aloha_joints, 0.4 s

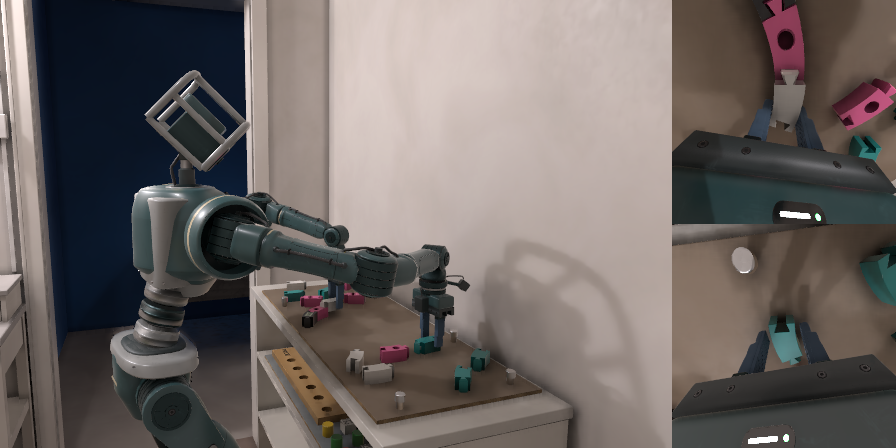R joints 74 50 -78 78 -100 87 32, 532 -335 39, 0 0 -100, -9 -100 0, 44. L joints 91 17 -104 83 93 -77 63, 492 46 43, 0 0 -100, 4 100 0, 32. Torso joints 397. Base. Camera -369 -1279 512, 54 83 -14, 84 -54 0
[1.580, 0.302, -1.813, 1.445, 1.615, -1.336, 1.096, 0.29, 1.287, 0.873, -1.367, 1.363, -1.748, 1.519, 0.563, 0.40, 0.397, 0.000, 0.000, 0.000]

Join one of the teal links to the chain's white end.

[1.552, 0.297, -1.823, 1.432, 1.592, -1.315, 1.095, 0.20, 1.268, 0.867, -1.372, 1.351, -1.756, 1.495, 0.560, 0.40, 0.397, 0.000, 0.000, 0.000]
